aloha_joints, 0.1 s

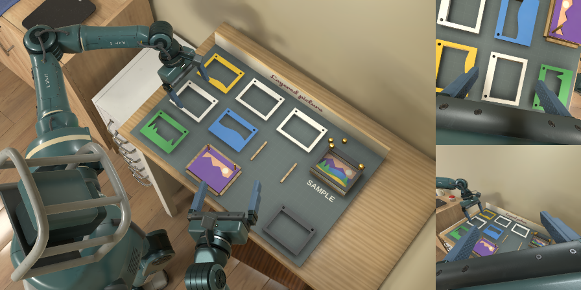R joints 67 29 -26 136 -112 78 10, 376 -17 1288, 51 82 -26, 84 -42 34, 110. L joints 89 91 -93 108 -73 70 -46, 398 396 991, 20 -36 -91, -86 -51 1, 102. Torso joints 422. Base. Camera 286 -383 2379, 8 39 -92, 94 -32 -5
[1.561, 1.591, -1.614, 1.885, -1.278, 1.220, -0.799, 0.93, 1.171, 0.505, -0.454, 2.372, -1.947, 1.362, 0.169, 1.00, 0.422, 0.000, 0.000, 0.000]

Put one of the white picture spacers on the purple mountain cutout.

[1.554, 1.590, -1.620, 1.886, -1.283, 1.208, -0.800, 0.93, 1.171, 0.504, -0.454, 2.372, -1.947, 1.362, 0.169, 1.00, 0.422, 0.000, 0.000, 0.000]
